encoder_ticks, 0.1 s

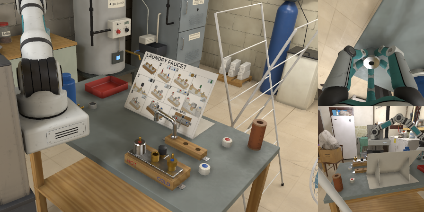R joints -72 56 78 0 46 168, 251 608 887, 0 0 -100, -10 -100 0, 41, tips 0 -25 146, 25 -8 146, 18 24 146, -18 25 146, -26 -8 146. Torso joints 756. Base. Camera -242 -914 1609, 58 68 -45, 78 -62 6
1224,2680,2934,2052,2576,3958,41,0,-25,146,25,-8,146,18,24,146,-18,25,146,-26,-8,146,756,0,0,2048

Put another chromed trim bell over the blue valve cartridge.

1226,2653,2949,2050,2579,3954,26,0,-16,143,15,-5,141,10,14,141,-11,15,141,-15,-5,141,756,0,0,2048
